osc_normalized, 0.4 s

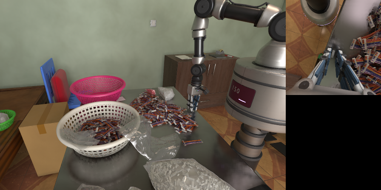R 242 -260 778, 0 0 -100, 99 16 0, 20. Camera 750 591 1311, -18 -88 -43, -98 19 1

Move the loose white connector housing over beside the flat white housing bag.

[-0.001, 0.000, -0.035, 0.000, 0.000, 0.000, 0.66]
